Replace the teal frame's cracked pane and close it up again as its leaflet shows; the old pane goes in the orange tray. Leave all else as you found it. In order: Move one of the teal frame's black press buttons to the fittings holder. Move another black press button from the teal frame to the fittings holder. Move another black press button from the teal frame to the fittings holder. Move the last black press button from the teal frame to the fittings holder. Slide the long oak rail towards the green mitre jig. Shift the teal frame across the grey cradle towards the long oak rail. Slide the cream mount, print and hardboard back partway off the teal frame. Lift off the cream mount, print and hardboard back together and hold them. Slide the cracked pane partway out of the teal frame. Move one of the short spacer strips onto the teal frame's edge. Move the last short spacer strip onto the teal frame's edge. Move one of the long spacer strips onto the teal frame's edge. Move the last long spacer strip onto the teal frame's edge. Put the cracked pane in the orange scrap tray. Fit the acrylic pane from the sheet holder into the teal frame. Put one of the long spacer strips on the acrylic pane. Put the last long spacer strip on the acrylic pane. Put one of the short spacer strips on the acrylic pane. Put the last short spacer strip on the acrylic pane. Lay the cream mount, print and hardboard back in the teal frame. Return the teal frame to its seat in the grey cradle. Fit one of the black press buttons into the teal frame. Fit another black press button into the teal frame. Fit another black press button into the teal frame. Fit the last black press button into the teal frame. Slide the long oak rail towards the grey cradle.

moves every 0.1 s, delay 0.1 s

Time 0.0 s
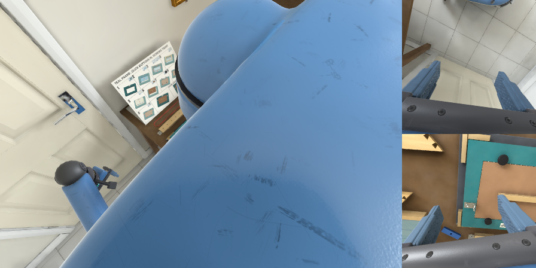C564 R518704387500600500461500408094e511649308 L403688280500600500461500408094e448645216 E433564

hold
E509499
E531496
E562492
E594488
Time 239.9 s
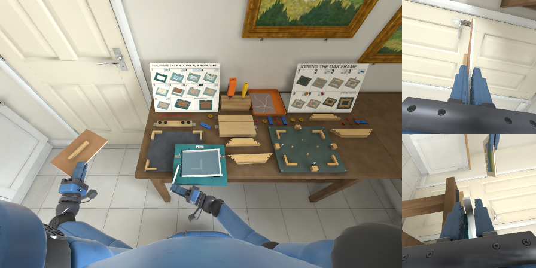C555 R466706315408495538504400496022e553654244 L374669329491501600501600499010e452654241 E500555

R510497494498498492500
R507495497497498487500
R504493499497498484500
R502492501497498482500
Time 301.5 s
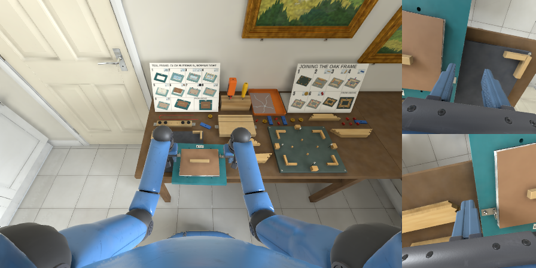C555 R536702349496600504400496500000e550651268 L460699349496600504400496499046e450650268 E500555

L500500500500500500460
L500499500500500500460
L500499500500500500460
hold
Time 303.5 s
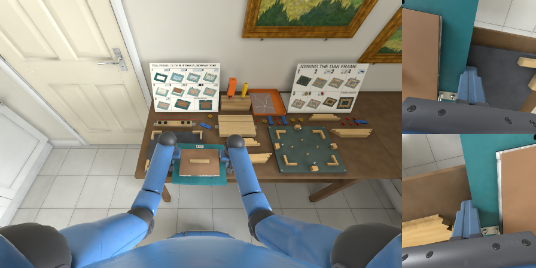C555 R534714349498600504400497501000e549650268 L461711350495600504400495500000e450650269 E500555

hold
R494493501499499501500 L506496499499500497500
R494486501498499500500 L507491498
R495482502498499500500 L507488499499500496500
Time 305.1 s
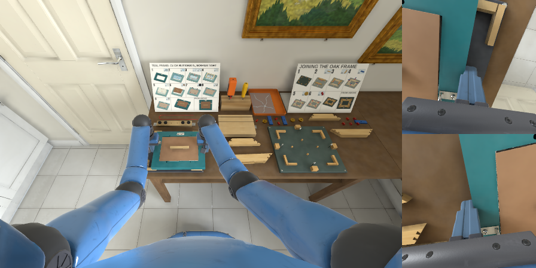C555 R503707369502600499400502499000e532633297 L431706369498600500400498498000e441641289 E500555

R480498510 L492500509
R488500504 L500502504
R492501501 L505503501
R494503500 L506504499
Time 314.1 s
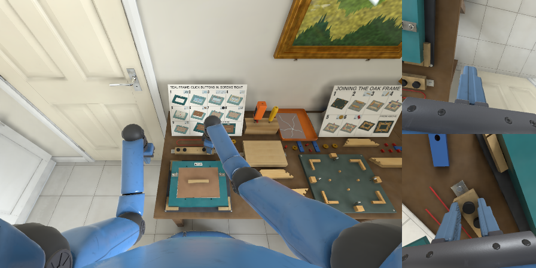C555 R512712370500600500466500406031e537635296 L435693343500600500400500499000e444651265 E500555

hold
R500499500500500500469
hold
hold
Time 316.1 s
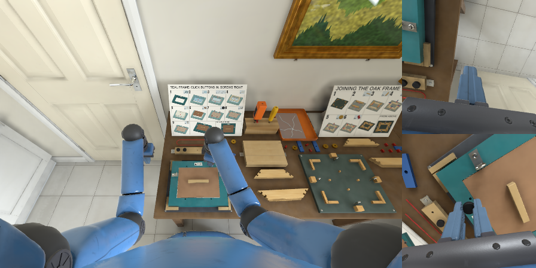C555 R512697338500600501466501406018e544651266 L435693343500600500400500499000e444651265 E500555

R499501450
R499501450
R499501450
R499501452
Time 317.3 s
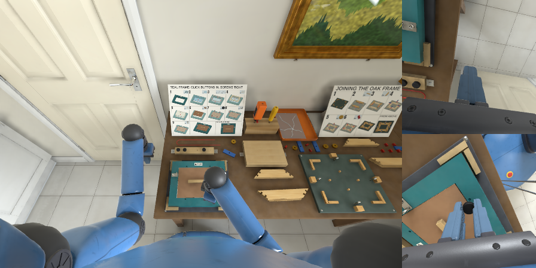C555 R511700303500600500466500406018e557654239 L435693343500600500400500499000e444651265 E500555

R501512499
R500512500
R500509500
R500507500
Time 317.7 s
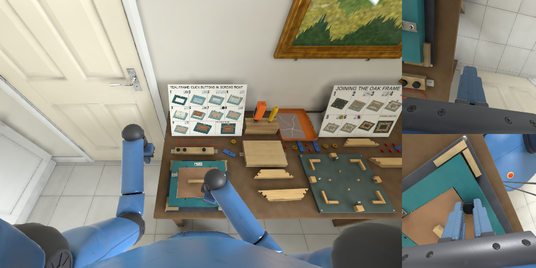C555 R511705303500600500466500406018e558654238 L435693343500600500400500499000e444651265 E500555

R500507500
R500507500
R500507500
hold
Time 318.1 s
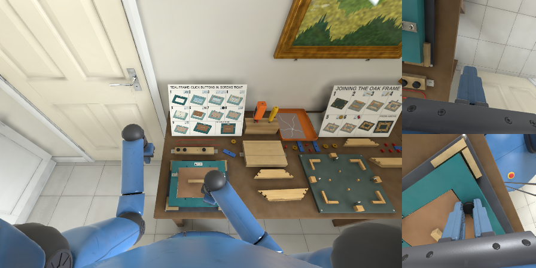C555 R511707303500600500466500406018e558654239 L435693343500600501400500499000e444651266 E500555

hold
hold
hold
R501502500
R501499500
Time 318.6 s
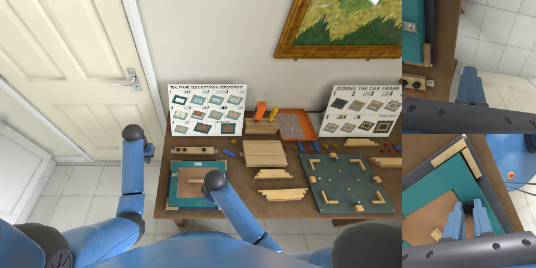C555 R511707303500600500466500406018e558654239 L435693343500600500400500499000e444651266 E500555

R501498500
hold
R500498500
hold
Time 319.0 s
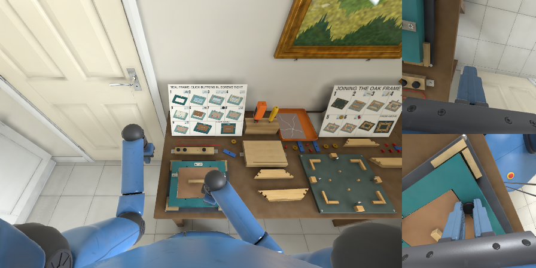C555 R512707303500600500466499406018e558654238 L435693343500600500400500499000e444651265 E500555

R500500500500500500500
hold
hold
hold
R500500500500500500512
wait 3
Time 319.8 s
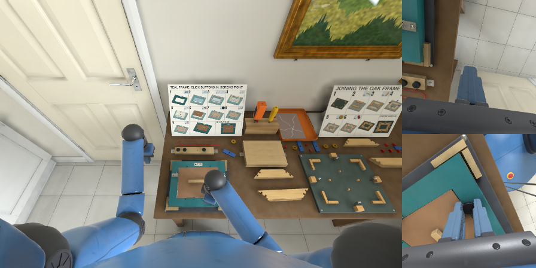C555 R511707303500600499466499406018e558654238 L435693343500600500400500499000e444651265 E500555

hold
hold
R500498499
R500488500501500500500
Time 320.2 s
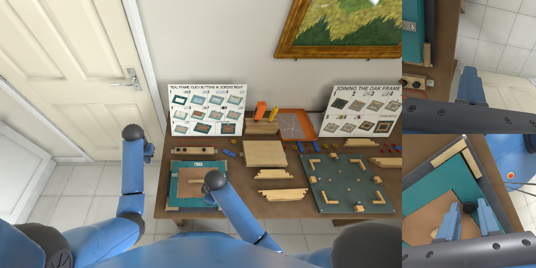C555 R511707303500600499466499406030e558654238 L435693343500600500400500499000e444651265 E500555

R500475503
R499475515
R496484529
R495494540
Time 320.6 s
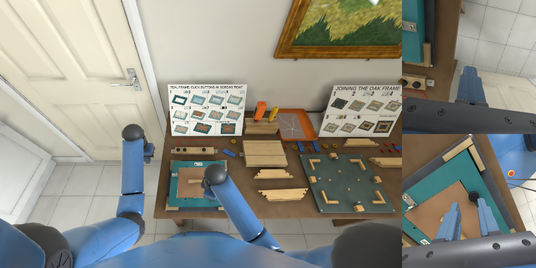C555 R511698310499600500466500406030e554654244 L435693343500600500400500499000e444651266 E500555

R494501548
R493503551
R494502551
R494502551
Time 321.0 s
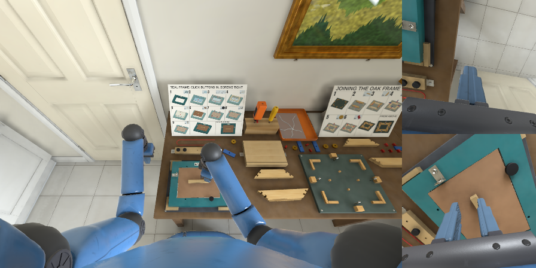C555 R508698331500600500466500406030e545652261 L435693343500600500400500499000e444651265 E500555

R494502551
R493502551
R493503551
R494504549
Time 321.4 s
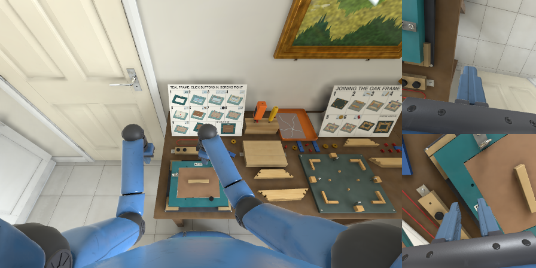C555 R505700354500600499466499406030e537644282 L435693343500600500400500499000e444651265 E500555

R494505546501499500500
R495511535
R497519520
R499516508
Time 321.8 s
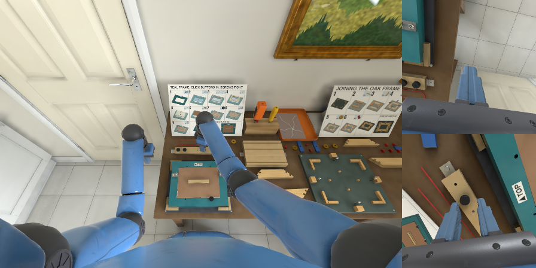C555 R503704369500600499467499406030e533635294 L435693343500600500400500499000e444651265 E500555

hold
R500501499
hold
hold
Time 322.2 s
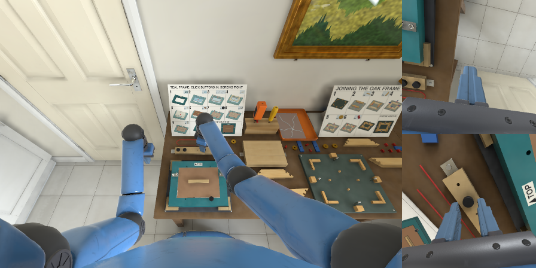C555 R503707370500600500467500406030e532633297 L435693343500600500400500499000e444651265 E500555

hold
R499500501
R499500501
hold
hold
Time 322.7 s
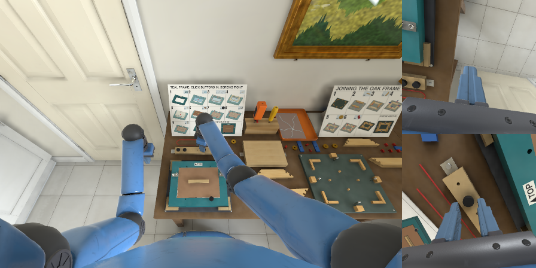C555 R503707371500600500467500406030e532633297 L435693343500600500400500499000e444651265 E500555

R501509500
R502518500
R501513500
hold
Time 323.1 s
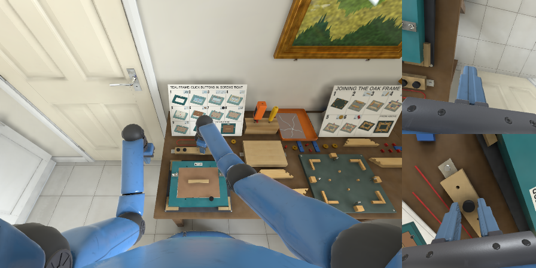C555 R503712370500600500467500406030e532632299 L435693343500600500400500499000e444651265 E500555

R500499500500501500500
hold
hold
R500500500500500500469
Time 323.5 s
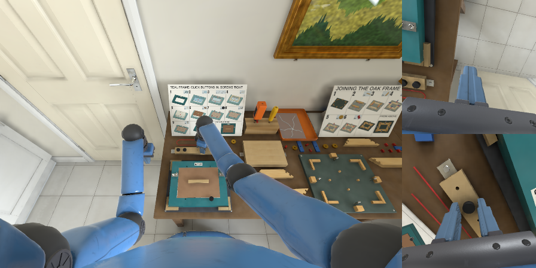C555 R503712371500600500466500406030e532632299 L435693343500600500400500499000e444651265 E500555

hold
hold
hold
hold
hold
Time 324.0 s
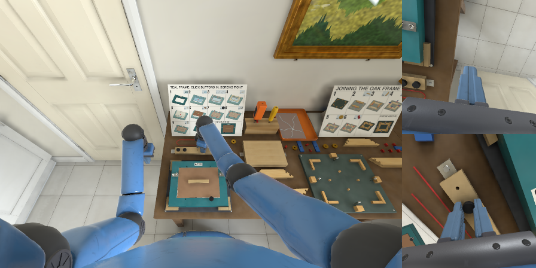C555 R503712371500600500466500406019e532632299 L435693343500600500400500499000e444651265 E500555

R500499500
R500493500
R500487498
R502483492
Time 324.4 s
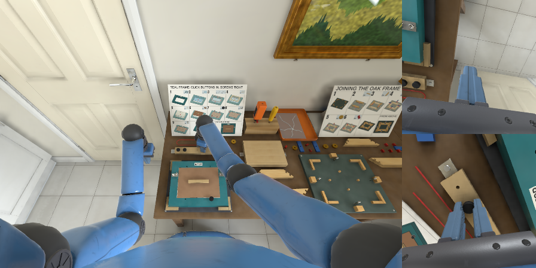C555 R503709370500600500466500406018e532633298 L435693343500600500400500499000e444651265 E500555

R505483483
R508485472
R510487462
R511488459
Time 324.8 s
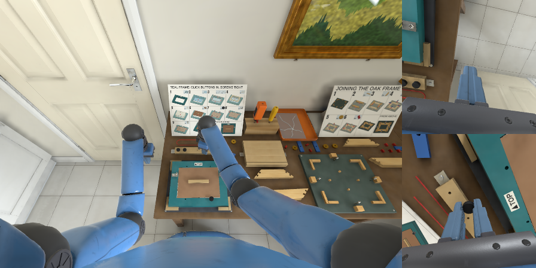C555 R506703361500600500466500406018e535639289 L435693343500600500400500499000e444651265 E500555

R511489460
R509496467
R507502476
R504503487
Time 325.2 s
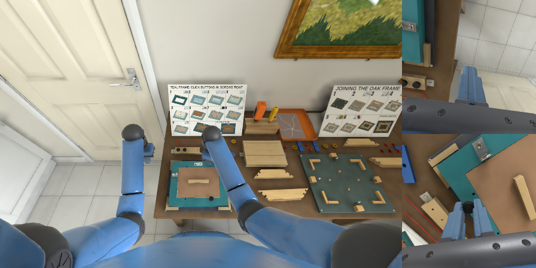C555 R510700346500600500466500406018e541648274 L435693343500600500400500499000e444651266 E500555

hold
hold
hold
R500507500
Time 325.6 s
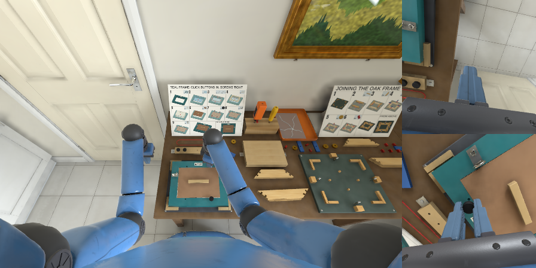C555 R511700344500600500466500406018e542649270 L435693343500600500400500499000e444651265 E500555

R500513500
R500512499
R500509499
R500507500
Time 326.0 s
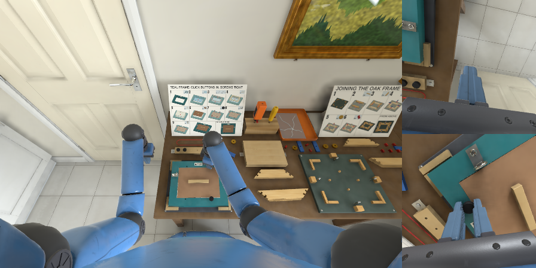C555 R511705344500600500466500406018e542649270 L435693343500600500400500499000e444651265 E500555

R500507500
R500507500
R500507500
hold
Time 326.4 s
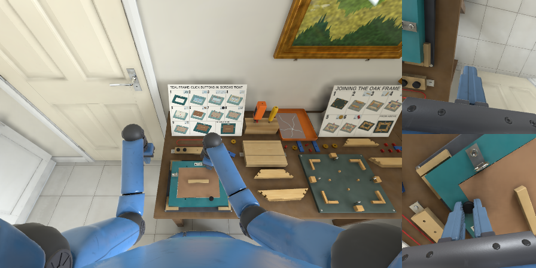C555 R511707344500600500466500406018e542649271 L435693344500600501400500499000e444651266 E500555

R500507500
hold
R500506500
R500503500
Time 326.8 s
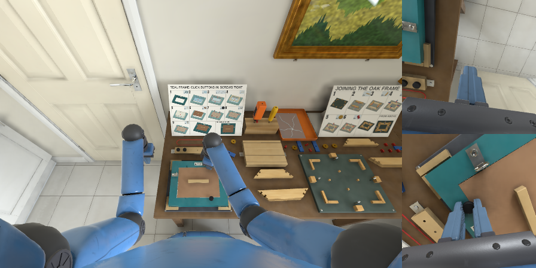C555 R511707344500600500466500406018e542649271 L435693343500600501400500499000e444651266 E500555

R500499500
hold
hold
hold
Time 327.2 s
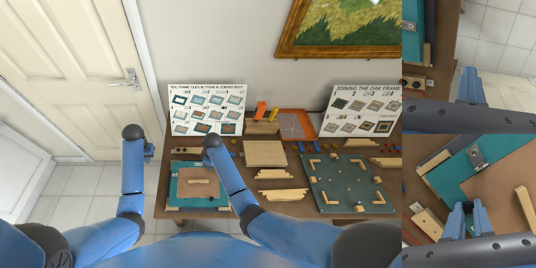C555 R511707343500600500466500406018e542649270 L435693343500600500400500499000e444651265 E500555

R499498500500500500540 L500499500500500500531
R499498500500500500540 L500500500
R500499500500499500540
R500498500500500500540
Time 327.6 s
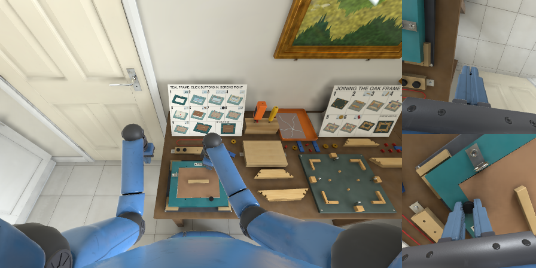C555 R511707343500600500467500406018e542649270 L435693343500600500400500499016e444651265 E500555

R500498500500500500540
R500499500500500500540
R500499500500500500537
hold
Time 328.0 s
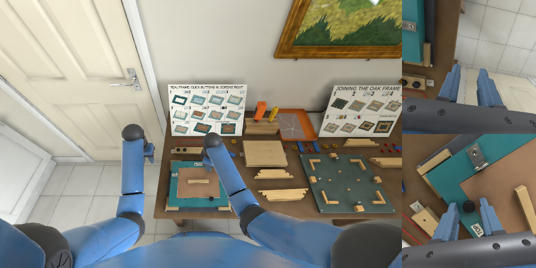C555 R511707344500600500467500406044e542649270 L435693343500600500400500499031e444651265 E500555

hold
hold
R500498499 L501500501500502500500
R500486499 L509503507500510500500
R503475499 L518507514500518500500
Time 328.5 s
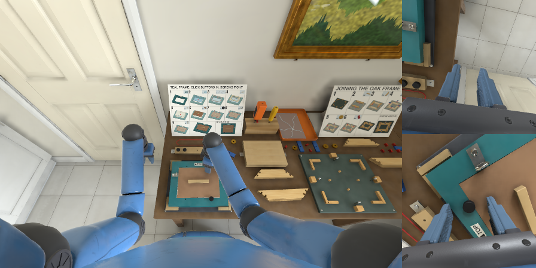C555 R511705343500600500467500406059e542649270 L436693344500600500400500502031e444651266 E500555

R516478495500498500500 L523510519500524500500
R530487489499496500500 L525511521500528500500
R541496484499495500500 L526511522500529500500
R547502482500494500500 L527510522500529500500
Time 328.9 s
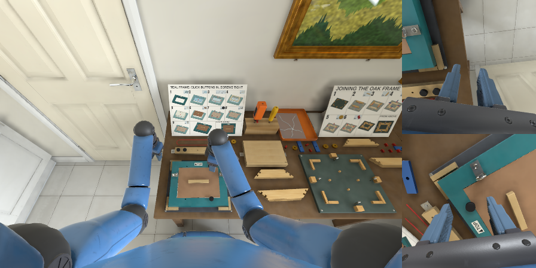C555 R518697341500600500470500405059e545650267 L445697351500600500406500535031e446649272 E500555

R549504481500494500500 L526510521501529500500
R549503481500494499500 L526511521501529499500
R549503481500494499500 L526511521500528499500
R549504481500494499500 L525511521500527500500
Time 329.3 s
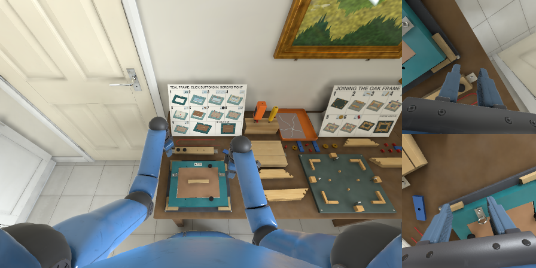C555 R542699332500600500480500402059e553653253 L458703362500600500435500576031e450644284 E500555

R550504481500494499500 L522509519500524500500
R550504481500494499500 L517507514500519500500
R549504482500494499500 L509503507501511500500
R549503481500494499500 L502500502
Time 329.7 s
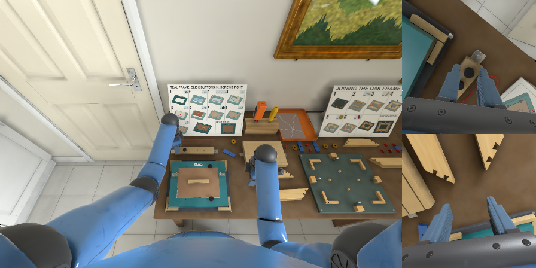C555 R564700323500600500489500401059e554654244 L467707369499600499464500593031e454640291 E500555

R549503481500494499500
R549504481500494499500 L500500500
R549504482499494499500
R546503484499495499500
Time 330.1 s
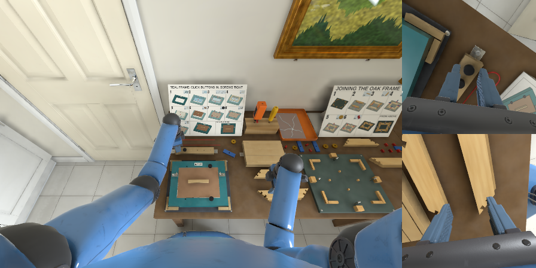C555 R586702315500600500498500400059e554654243 L467707370500600500465500594031e454640292 E500555

R536502488500496499500
R524502491500497499500
R512501495
hold
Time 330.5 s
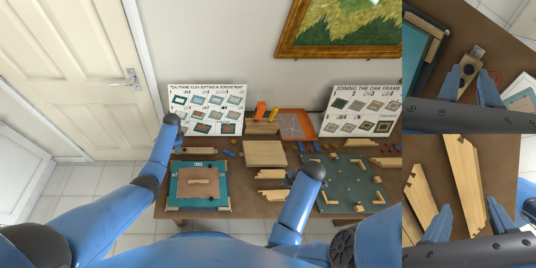C555 R599703310500600500504500400059e554654245 L467707370500600500465500594031e454640291 E500555

hold
hold
L501509500
L502517500
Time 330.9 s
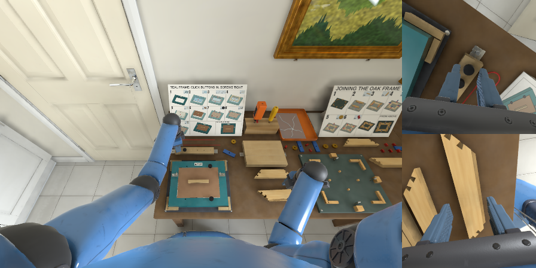C555 R600703310500600500504500400059e554654245 L467707370500600500465500594031e454639292 E500555

L502513500
hold
hold
hold
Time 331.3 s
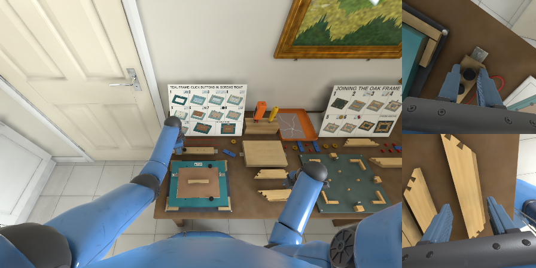C555 R600703310500600500504500400059e554654245 L468712370500600500465500594031e454639292 E500555

L500499500500500499469
hold
hold
hold
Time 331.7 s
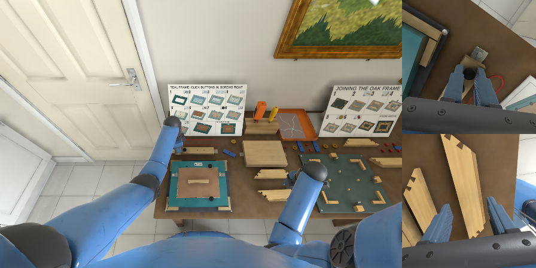C555 R600703310500600500504500400059e554654245 L468712370500600500465500594020e454639292 E500555

L500499500
L500492500
L500484500
L500476499
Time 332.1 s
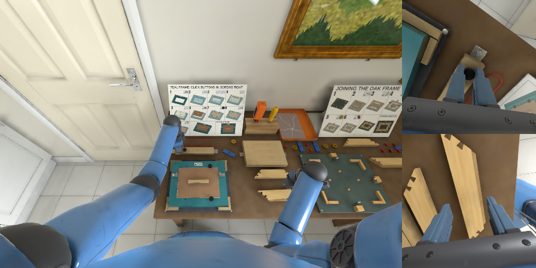C555 R600703310500600500504500400059e554654245 L468708370501600500465500594018e454639292 E500555

L500471497
L502475486
L505484473
L508493461
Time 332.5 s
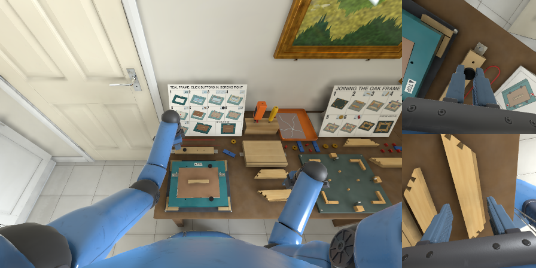C555 R600703310500600500504500400059e554654245 L469698364501600501465500593018e454643285 E500555

L510498454
L510500451
L509501450499501500500
L509501450
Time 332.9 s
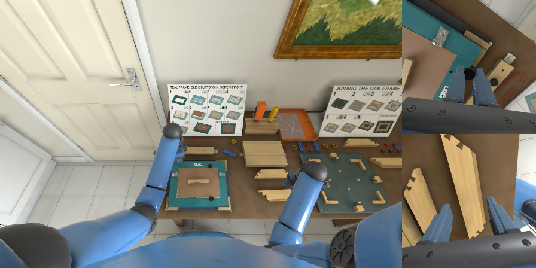C555 R599703310500600500504500400059e554654245 L472697346500600501465499594018e453649271 E500555

L510501450499500500500
L510501450
L510500451
L510500451
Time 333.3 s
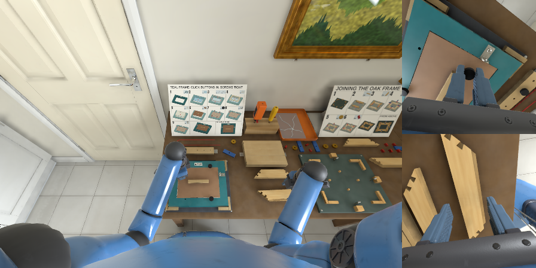C555 R600703310500600500504500400059e554654245 L477697324500600500465500594018e449653252 E500555

L509502452
L507506460
L506509471
L503506485
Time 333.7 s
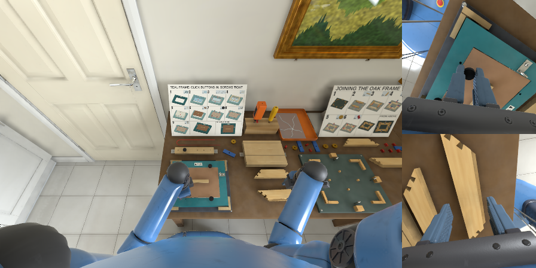C555 R600703310500600500504500400059e554654245 L481699304500600500465500594018e442653236 E500555

L501502496
hold
L500500500
L500501500
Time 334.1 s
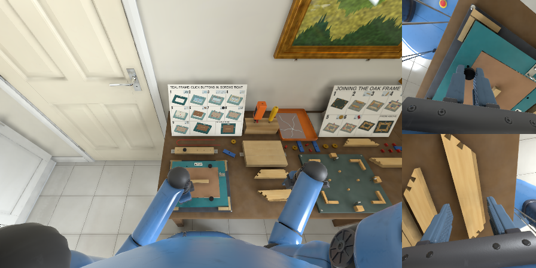C555 R599703310500600500504500400059e554654245 L481700303500600500465500594018e441653234 E500555

L501507499
L502513499
L501512499
L500508500
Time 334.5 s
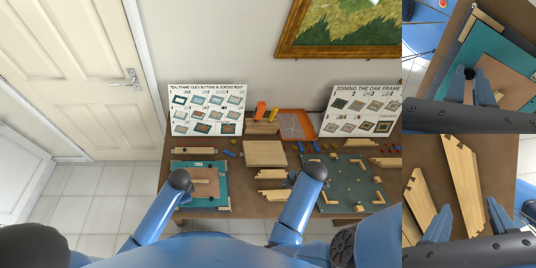C555 R600703310500600500504500400059e554654245 L482704302500600500465500594018e441653234 E500555

L500507500
L500507500
L500507500
L500507500
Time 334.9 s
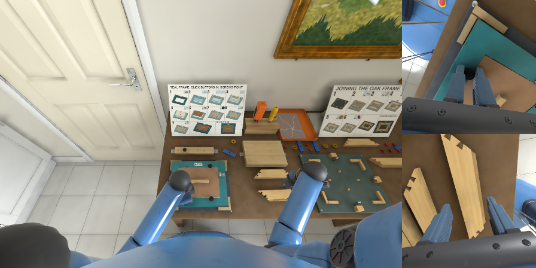C555 R600703310500600500504500400059e554654245 L482707303500600500465500594018e441653234 E500555

L500507500
hold
hold
hold
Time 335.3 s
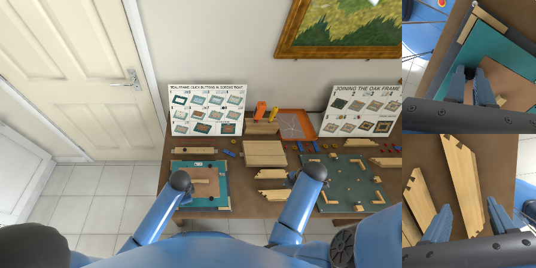C555 R600703310500600500504500400059e554654245 L482707303500600500465500594018e441653235 E500555

L500503500
L500500500
L500499500
hold
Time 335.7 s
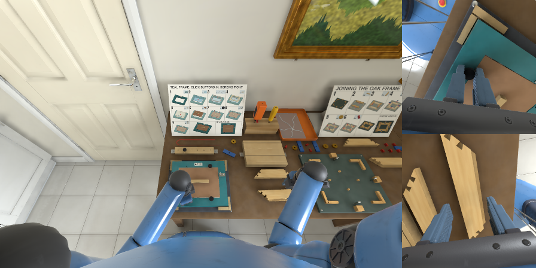C555 R600703310500600500504500400059e554654245 L482707302500600500465501594018e441653234 E500555

hold
L500499500500500500513
hold
hold
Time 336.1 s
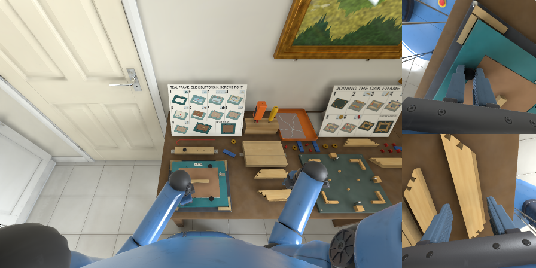C555 R600703310500600500504500400059e554654245 L482707302500600500465501594018e441653234 E500555

hold
hold
hold
L500498500
L500486501
